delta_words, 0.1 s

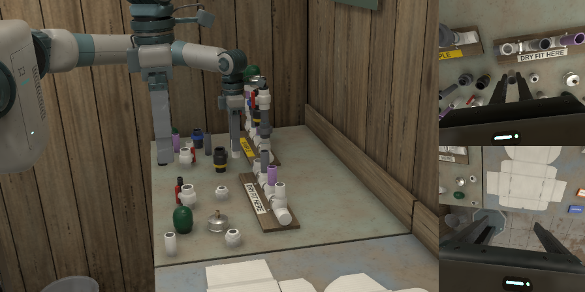R -109 286 793, 0 100 0, 11 0 -99, 128. L 15 550 1442, -2 100 -1, 14 -1 -99, 25. Base. Camera 682, -2 36 93, 100 6 0

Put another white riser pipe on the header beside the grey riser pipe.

R right 0 tipaway 0 L right 67 down 2 away 11 tipaway 1 tipright 1 close 10 B500500500
